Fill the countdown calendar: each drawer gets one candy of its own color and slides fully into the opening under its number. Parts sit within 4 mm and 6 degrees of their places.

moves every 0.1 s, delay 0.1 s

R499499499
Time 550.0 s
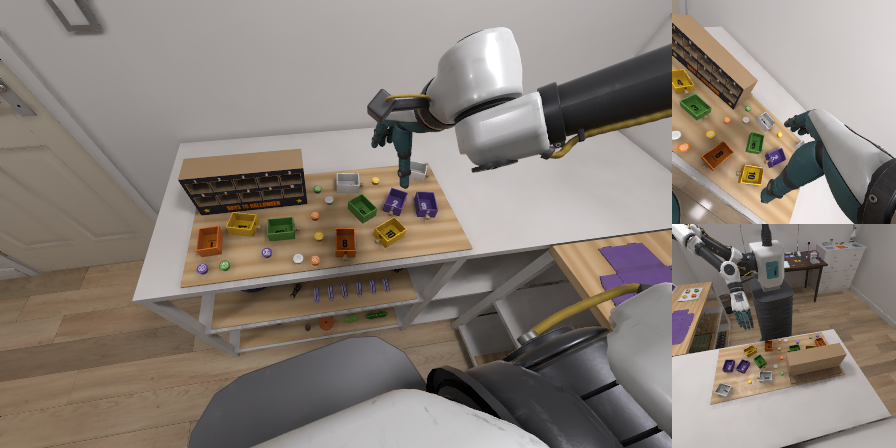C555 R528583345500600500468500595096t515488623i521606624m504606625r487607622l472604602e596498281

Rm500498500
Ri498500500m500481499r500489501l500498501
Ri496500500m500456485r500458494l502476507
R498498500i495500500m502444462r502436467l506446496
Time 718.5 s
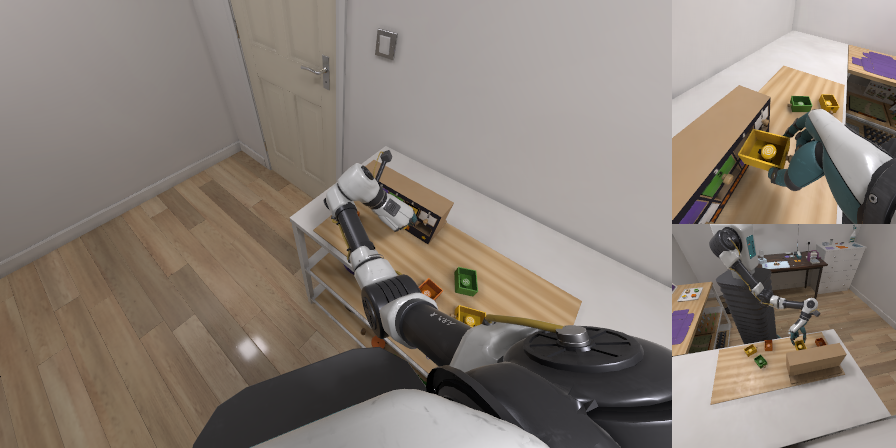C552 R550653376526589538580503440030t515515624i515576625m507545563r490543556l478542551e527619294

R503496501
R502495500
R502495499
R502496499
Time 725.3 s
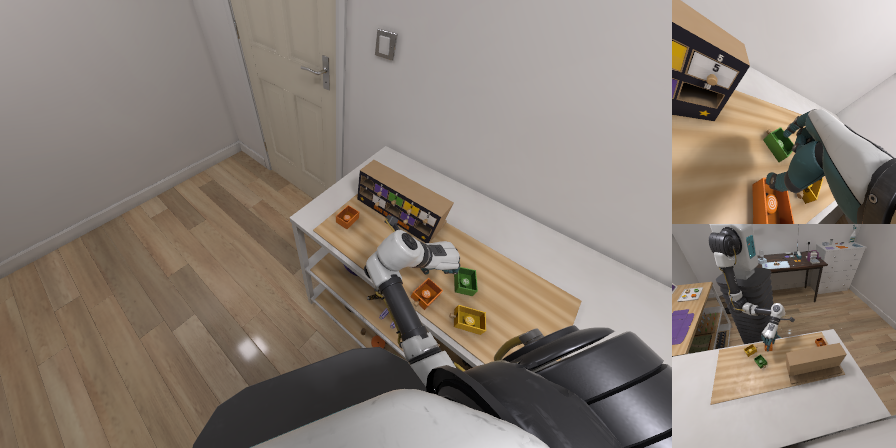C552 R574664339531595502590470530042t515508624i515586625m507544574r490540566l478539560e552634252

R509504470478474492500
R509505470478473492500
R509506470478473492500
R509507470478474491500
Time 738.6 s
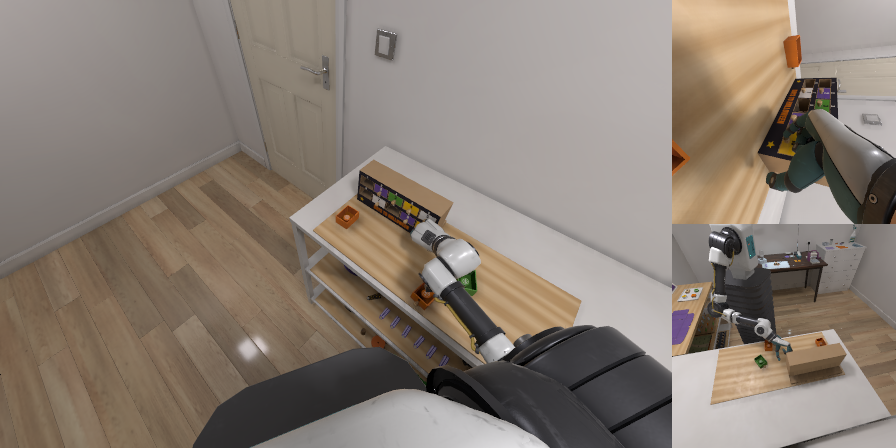C552 R573671369546572551425500566041t515508624i515586626m507544574r490541566l479539559e584623252

R477494462500500498500
R476494449500501498500
R478495438500502499500
R481497434499504500500
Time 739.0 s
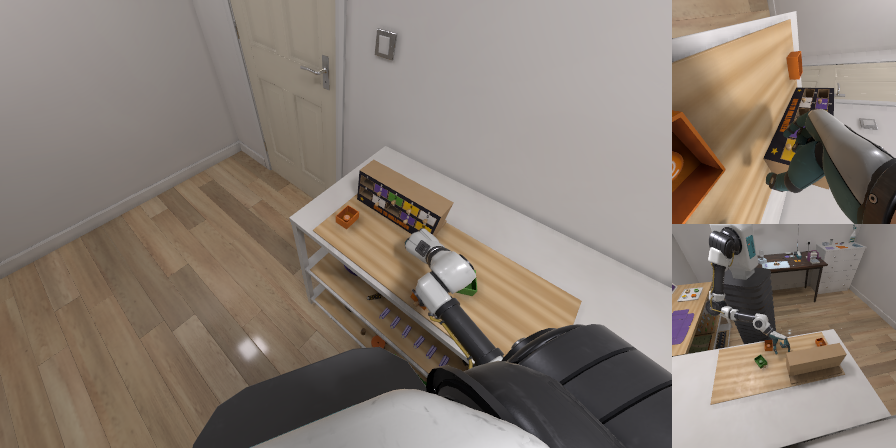C552 R566669356547572551425501567042t515507624i515586626m507544574r490541566l479539559e582624240

R485499435498505501500
R488502441498506503500
R492507454498506503500
R495511468499505503500
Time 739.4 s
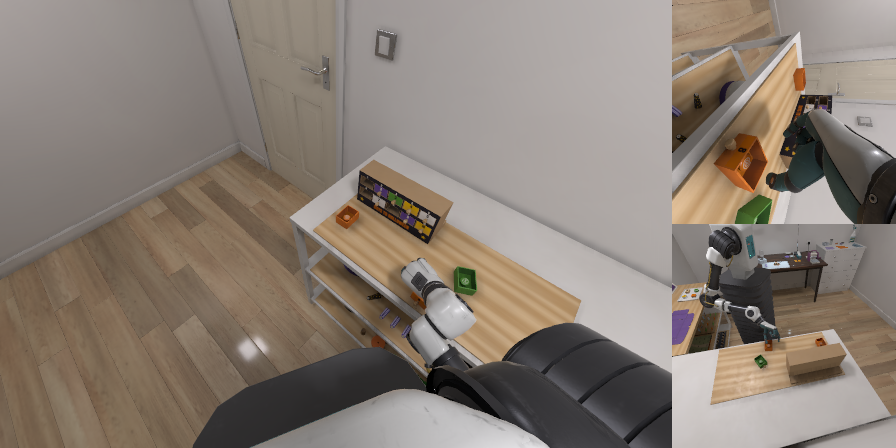C552 R561669332549573547430501571043t515507624i515586626m507544574r490541566l479539559e576621218

R497509484499503502500
hold
hold
hold
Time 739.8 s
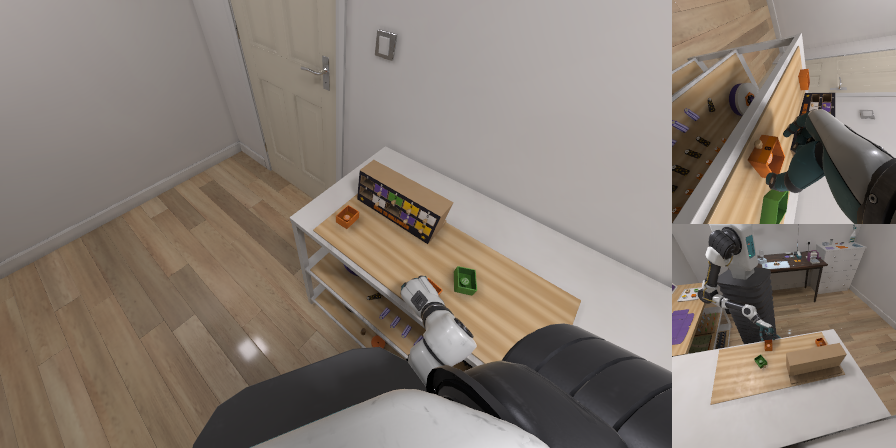C552 R560672323549575544433500574043t515507624i515586626m507544574r490541566l479539559e573619211

hold
hold
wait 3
R499507502500502500500
R499515503500504500500
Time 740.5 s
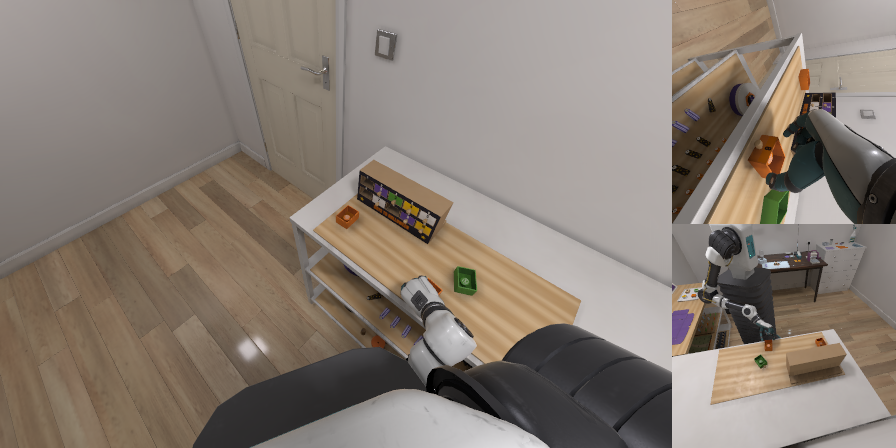C552 R560672323549575544433500574043t515507624i515586626m507544574r490541566l479539559e573619211

R500517503
R500512502
R500506501
R499502500
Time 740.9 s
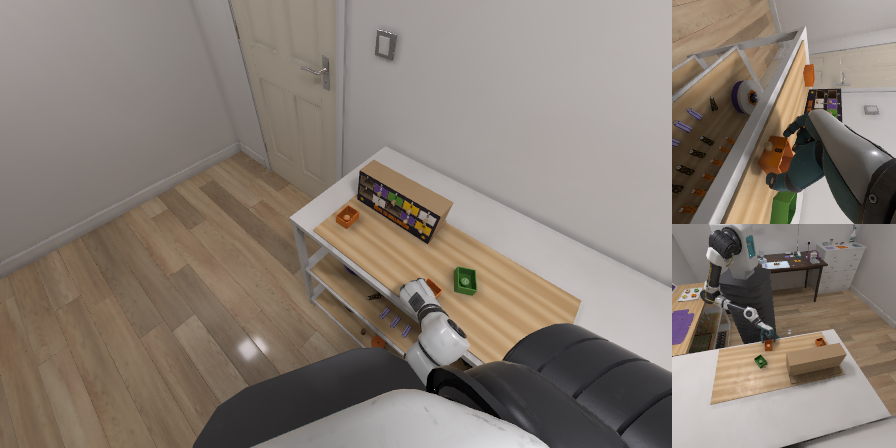C552 R560678324550575542436500577043t515507624i515586626m507544574r490541566l479539559e570621212

hold
hold
Rt500511500i500490500
hold
Rt500511500i500490500
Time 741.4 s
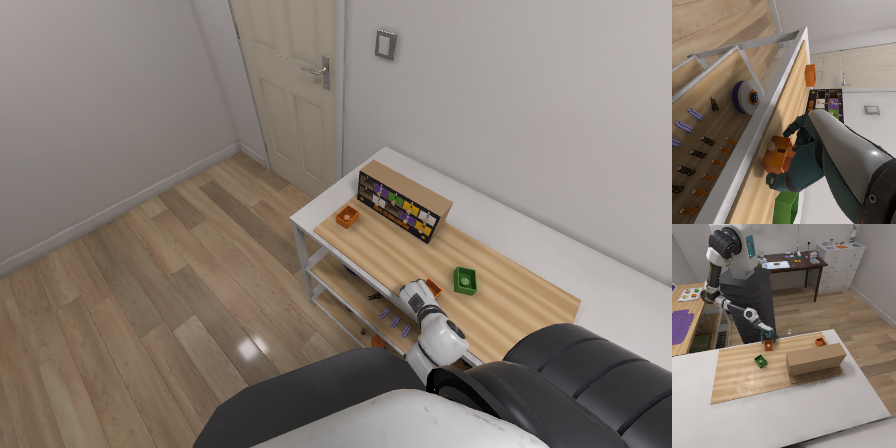C552 R560679324550575542436500576040t515509624i515585626m507544574r490541566l479539559e570621212

Rt500501500i500496500
Rt500502499i501494499m500500499r500500499
Rt500508499i501489498m500500497r500500497l500500498
Rt501514498i502486497l501500497
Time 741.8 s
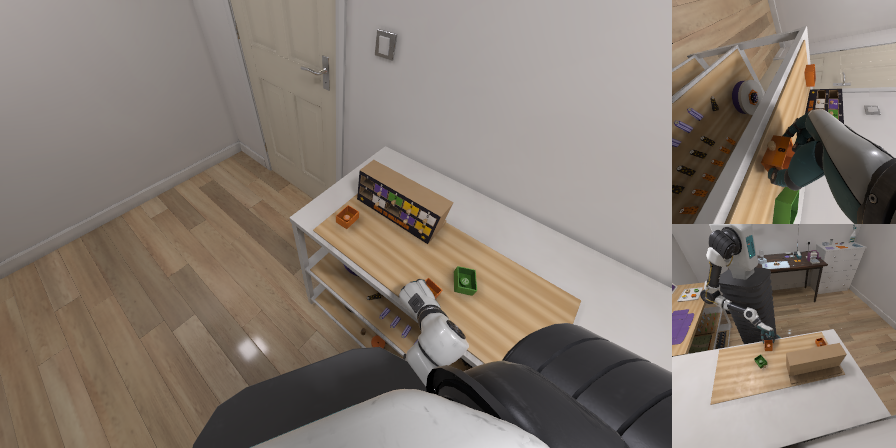C552 R560679324550575542436500576032t515514625i515578626m507544574r490541566l479539559e570621212

Ri501488498m500500497r500500497
R499494501501500499500t501517498i501486498m500500497r500500497l501501498
R498486501502500497500m500500497r500500497l501500498
R496479510504499495500m500500497r500500497l500500498
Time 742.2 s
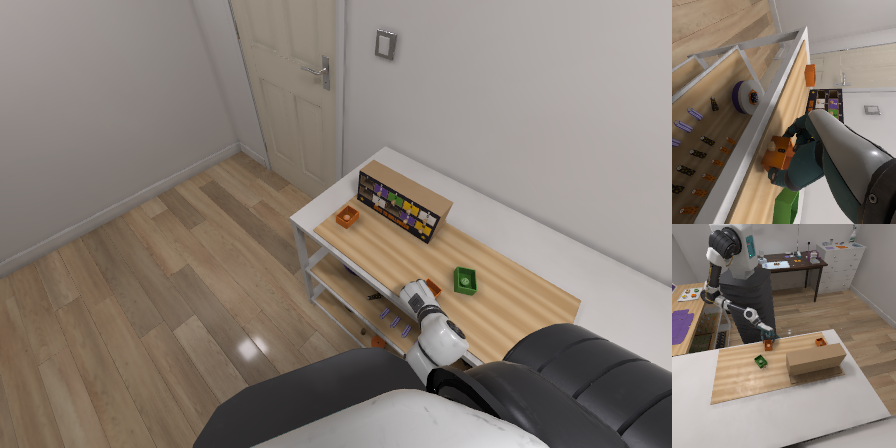C552 R560678324551575543436500576030t515515624i515576625m507544570r490541563l479540556e570621212

R491478524507498493500t501515498m500500497r500500497l500500498
R486481540508497493500
R483489549505497494500m500500497r500501497l500501498
R481495554503498497500
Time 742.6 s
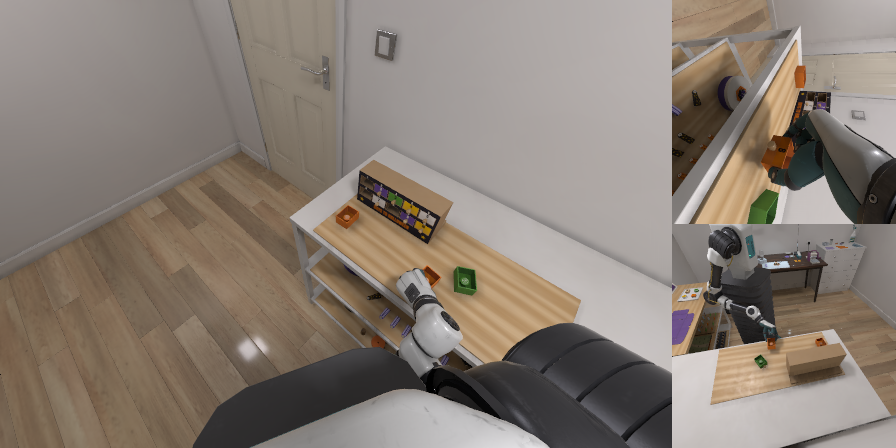C552 R558671332555567549434499575030t515516624i515577625m507544567r490540559l479540554e566624216

R480498555502498498500m500500497l500501498
R479499553501497499500m500501498r499501498
R478498553500496500500
R477498553499496501500
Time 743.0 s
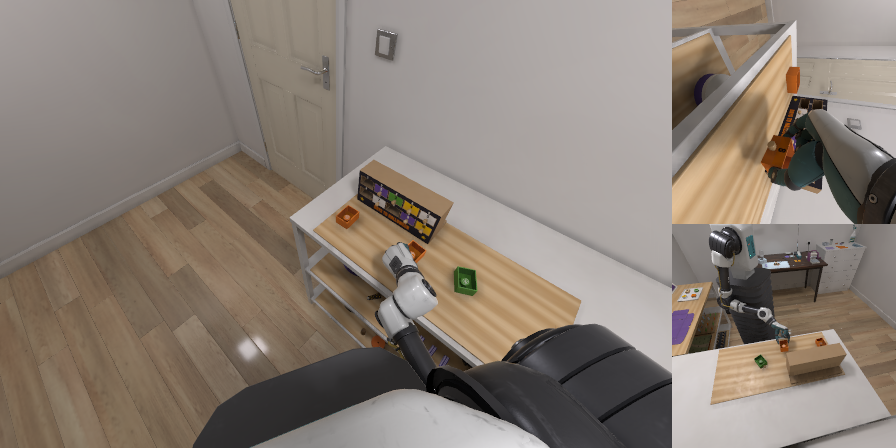C552 R551670352556564553432499573030t515516624i515577625m507544564r490541557l478541552e556632233

R476497553499496502500
R476497551498496502500
R477496547497496502500
R481496540496497503500
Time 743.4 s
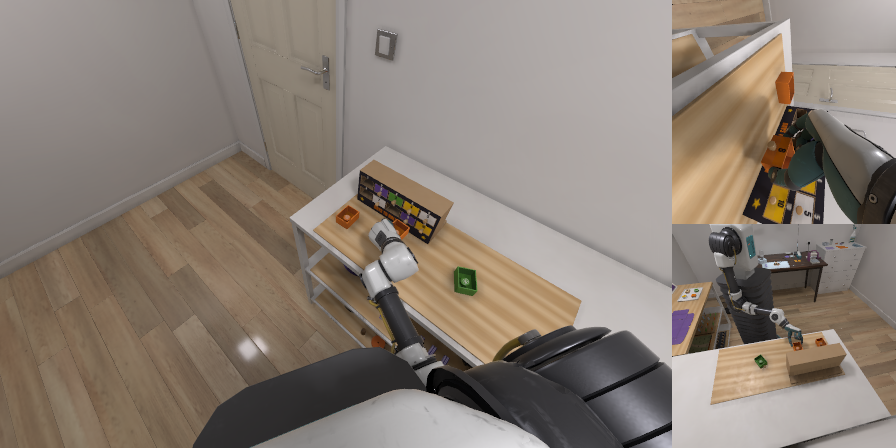C552 R542669372552566555428499570030t515516624i515577625m507545563r490542556l478541551e548635252

R488496531494498505500
R494496520494499504500
R498496509
R499498502499500501500
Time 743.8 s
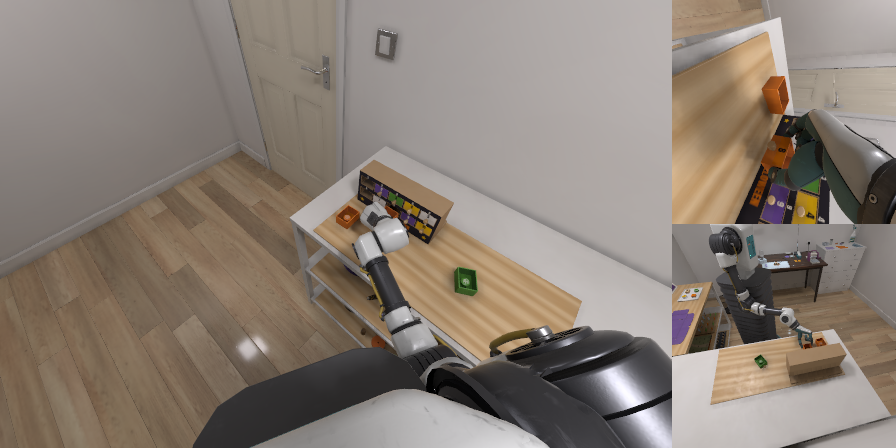C552 R537669385547572551426501567030t515516624i515577625m507545563r490542556l478541551e544633267

hold
R499498499
hold
hold
R499498498
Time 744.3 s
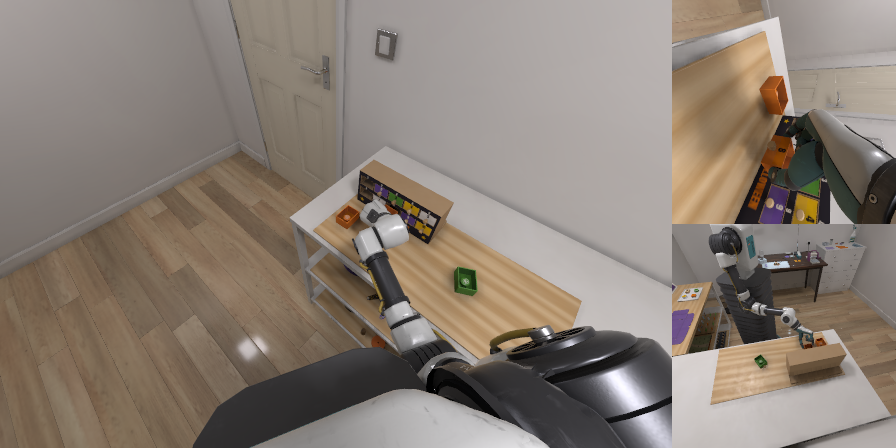C552 R537669386547572551426501567030t515516624i515577625m507545563r490542556l478541551e544633268

R500498498
R500499498
hold
hold
R499498499
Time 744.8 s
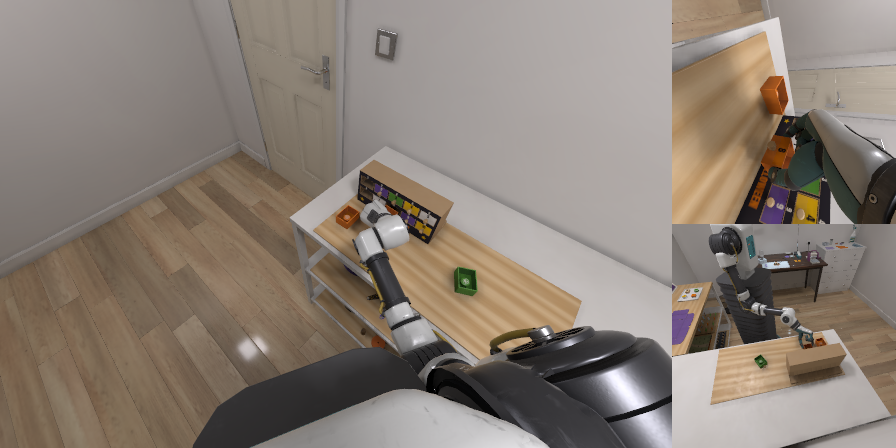C552 R537669385547572551426501567030t515516624i515577625m507545563r490542556l478541551e544633268

hold
R499496501496503503500
R500494504492505506500
R500491506490506507500
R500492506491506506500
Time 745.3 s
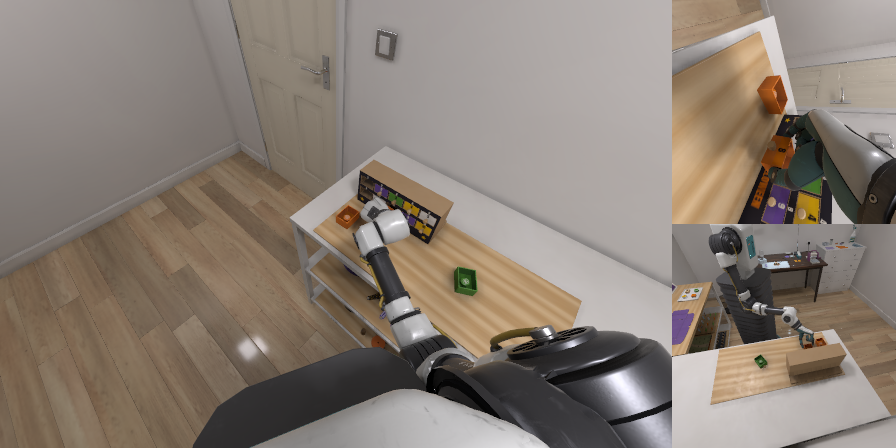C552 R537668386545578544429501570030t515516624i515577625m507545563r490542556l478541551e544632270

R500492505492506505500
R501493504494505504500
R501494503
R501497502499501501500
